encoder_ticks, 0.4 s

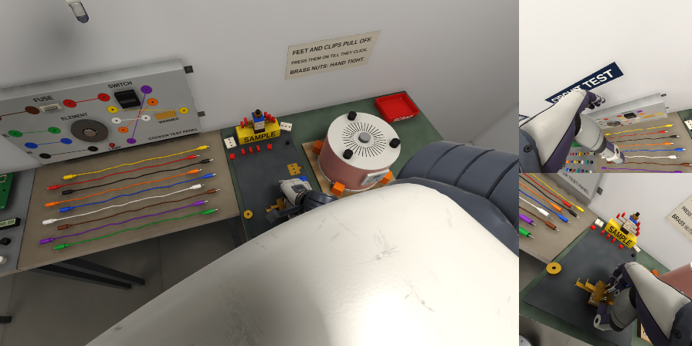R joints -36 33 -14 126 -13 -58 61, 300 -264 826, 1 7 -100, 94 -34 -1, 23, tips 17 21 107, 17 73 107, 6 45 62, -10 43 56, -22 41 51. L joints 99 7 -69 76 59 -98 61, 623 -35 1322, 0 0 -100, -100 0 0, 96, tips 15 12 123, 21 -106 124, 4 -106 125, -13 -107 122, -28 -104 102. Torso joints 828. Base. Head -34 60. Camera 104 -37 1522, 41 -28 -87, -56 -83 0
1641,2421,1890,3487,1905,1392,2743,23,17,21,107,17,73,107,6,45,62,-10,43,56,-22,41,51,3176,2132,1258,2910,2719,937,2744,96,15,12,123,21,-106,124,4,-106,125,-13,-107,122,-28,-104,102,828,0,0,2048,1661,2734

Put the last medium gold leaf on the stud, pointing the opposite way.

1641,2422,1891,3492,1910,1387,2741,27,17,19,107,17,75,107,6,45,63,-10,43,56,-21,41,52,3176,2132,1258,2910,2719,937,2744,96,15,12,123,21,-106,124,4,-106,125,-13,-107,122,-28,-104,102,828,0,0,2048,1659,2733
